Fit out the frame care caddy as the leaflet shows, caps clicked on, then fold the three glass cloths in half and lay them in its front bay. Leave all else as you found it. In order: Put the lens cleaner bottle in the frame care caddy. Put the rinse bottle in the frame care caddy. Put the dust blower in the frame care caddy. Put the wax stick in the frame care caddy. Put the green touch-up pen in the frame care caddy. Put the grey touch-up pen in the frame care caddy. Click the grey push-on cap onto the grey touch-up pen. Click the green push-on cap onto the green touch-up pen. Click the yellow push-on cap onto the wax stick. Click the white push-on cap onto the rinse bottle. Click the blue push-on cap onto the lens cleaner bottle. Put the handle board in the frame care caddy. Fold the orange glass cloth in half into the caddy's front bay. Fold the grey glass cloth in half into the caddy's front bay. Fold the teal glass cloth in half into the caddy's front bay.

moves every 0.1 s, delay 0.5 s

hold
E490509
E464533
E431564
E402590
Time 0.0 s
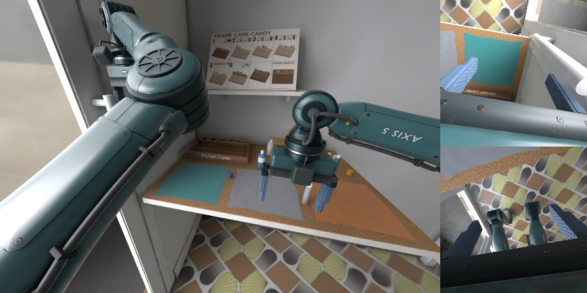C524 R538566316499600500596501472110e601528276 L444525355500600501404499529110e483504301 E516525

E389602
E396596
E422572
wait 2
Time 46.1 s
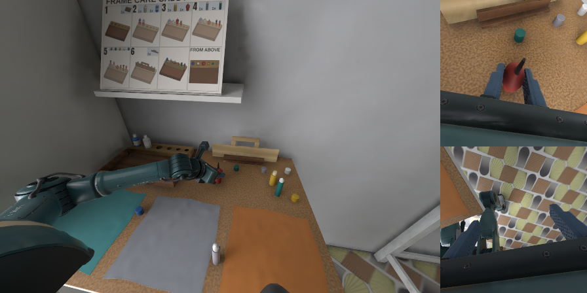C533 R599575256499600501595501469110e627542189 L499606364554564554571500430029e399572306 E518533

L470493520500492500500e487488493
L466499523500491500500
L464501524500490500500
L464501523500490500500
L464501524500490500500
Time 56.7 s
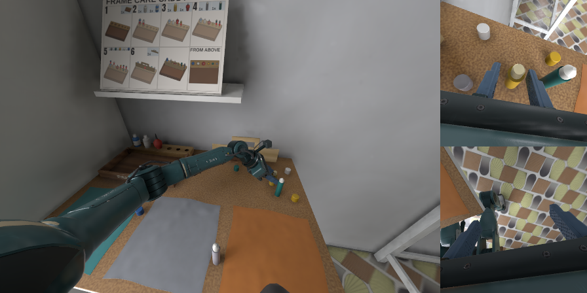C533 R599576256499600501595501469110e627542189 L556609359576565499499500400038e449576321 E518533

L500500500500500500494
L500500500
L500500500500500500494
hold
L500500500500500500494
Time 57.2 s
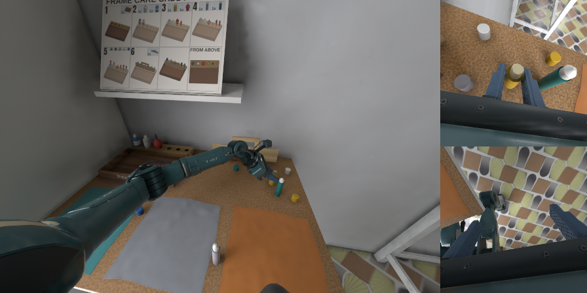C533 R599576256499600501595501469110e627542188 L556609360576565499499500400026e449576321 E518533

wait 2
L498491500
L495481500
L491471501
L487466502500499500500
L479472505500495500500
L470484509500491500500
L463494513500488499500
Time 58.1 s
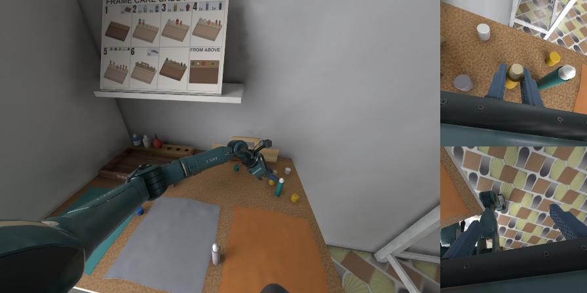C533 R599576256499600501595501469110e627542188 L555607360576565499499500400023e448574322 E518533

L459499514499486500500
L458500515499486500500
L458500515500486500500
L458500515500486500500
L458500515500485500500
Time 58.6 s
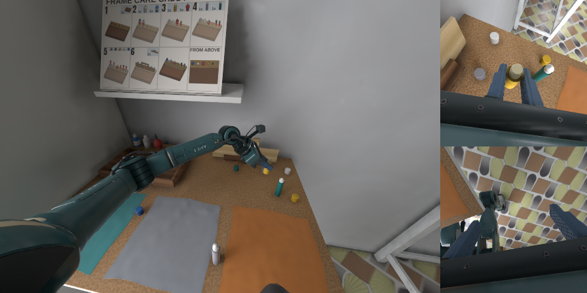C533 R599576256499600501595501469110e627542188 L544594363576565507509501400023e434569323 E518533

L458500515500485500500
L457501515500486500500
L457500515500486500500
L458500514500486500500
L457500515500485500500
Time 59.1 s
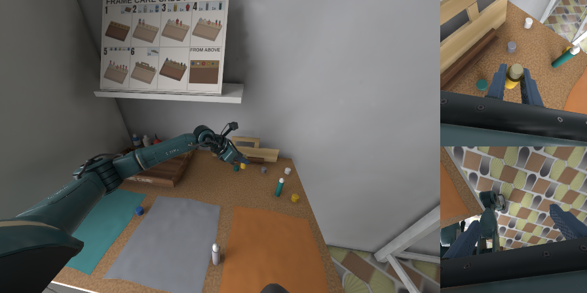C533 R599576256499600501595501469110e627542188 L521594371572564527535500406023e415568318 E518533

L456500515500485500500
L457500515500486500500e479490487
L458500514500486501500
L457500516500485501500
L458501519500485500500
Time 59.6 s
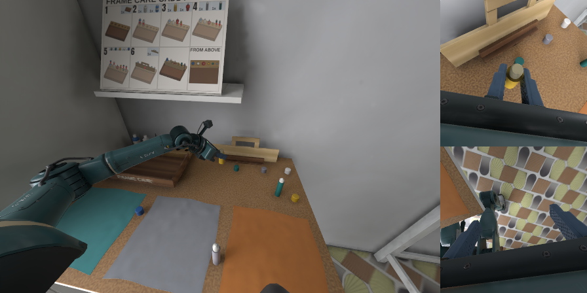C533 R599576256499600501595501469110e627542188 L497594379562564545559500419023e401566310 E518533

L459502523500485500500
L461502524500486500500
L461501525500486500500
L462501526500485500500
L462502526500485500500
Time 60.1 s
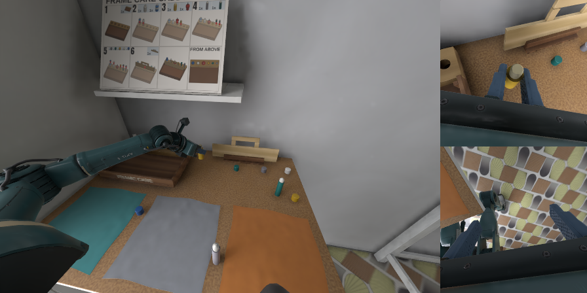C533 R599575256499600501595501469110e627542189 L474594387547565560579500439023e391562304 E518533

L462502525500485501500
L460502525500485501500
L461502525501486500500
L468504521501489500500e504499504
L478507516500492500500
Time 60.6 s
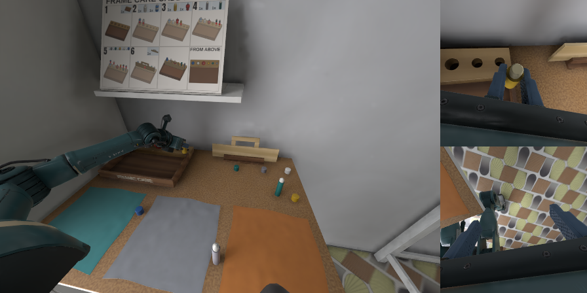C533 R599575256499600501595501469110e627542189 L453595401529565570593499462023e390561303 E518533

L488509511
L495510507500498500500
L498506504
L500502501
hold
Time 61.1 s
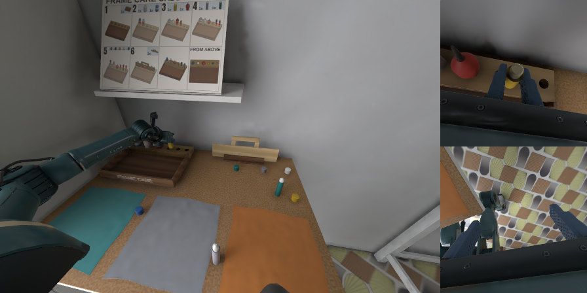C533 R599575256499600501595501469110e627542189 L434597413512565575599500485023e393562305 E518533

hold
hold
hold
L500501500500501501500
L499503500
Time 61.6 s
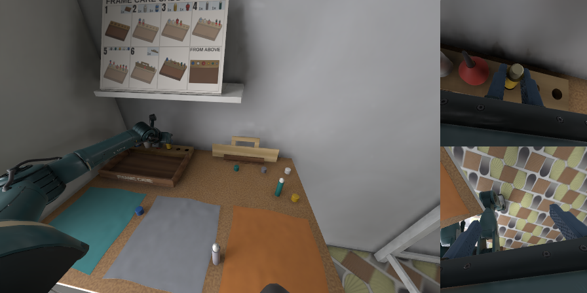C533 R599575256499600501595501469110e627542189 L431600416509565576599499488023e394563306 E518533

L500504500
L500505499
L500505500
L500505500
L500505500
L500505500
L500505500
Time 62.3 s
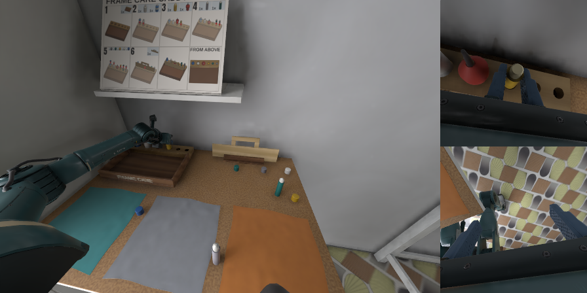C533 R599575256499600501595501469110e627542189 L431601416509565575599500487023e394563306 E518533

L500505500
L500505500
L500505500
L500505500
L500505500
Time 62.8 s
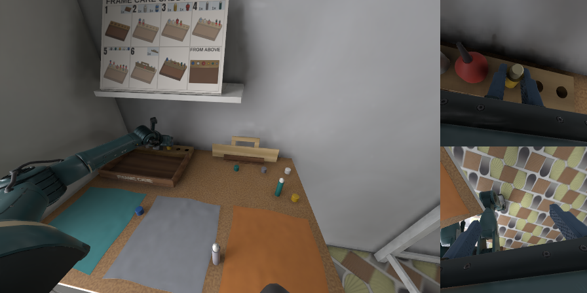C533 R599575256499600501595501469110e627542189 L431604416509565575599500487023e395564306 E518533

L500504500
L500505500
hold
L500501500
hold
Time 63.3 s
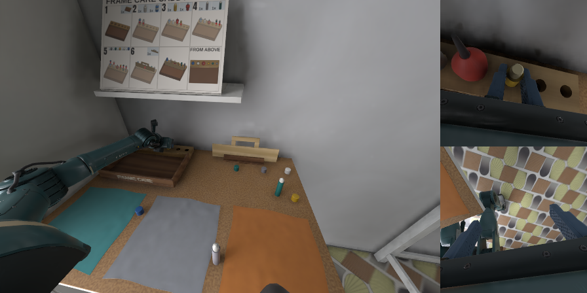C533 R599575256499600501595501469110e627542189 L431607416509565576599500487023e395565306 E518533

L500501500500500500500
hold
hold
hold
L500501500500500500511
hold
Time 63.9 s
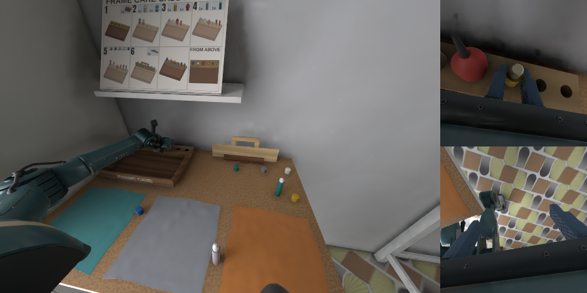C533 R599575256499600501595501469110e627542189 L431607416509565576599500487023e395565306 E518533

hold
hold
hold
hold
L500492494
L499485487
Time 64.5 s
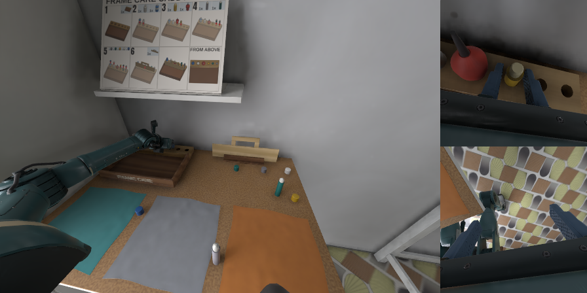C533 R599575256499600501595501469110e627542189 L431607416509564576599500487034e395565305 E518533

L499478481500499500500
L504476477500500500500
L516480476500505500500
L528487477499510500508
L536494478499512500500
L540497479500513500500
L542498479500514500500
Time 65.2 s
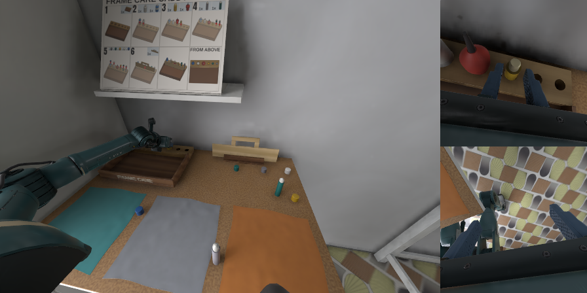C533 R599575256499600501595501469110e627542189 L431600410509564576599500488034e389561301 E518533

L542498479500513499500
L541498479500513499500
L541498479500513500500e506502506
L542498479499513500500e507500508
L542498478499513500500
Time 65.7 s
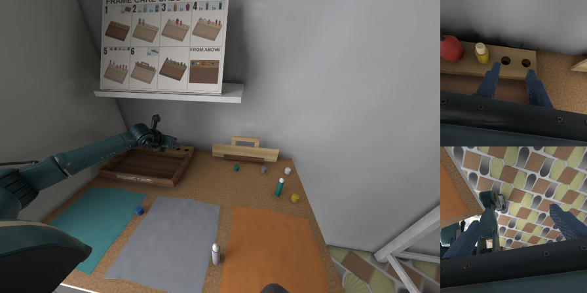C533 R599575256499600501595501469110e627542189 L448594397523564573595501469042e387560299 E518533

L541498478500513500500
L540499478500512500500
L541499479500511499500
L540500479500510499500
L540500479500509500500
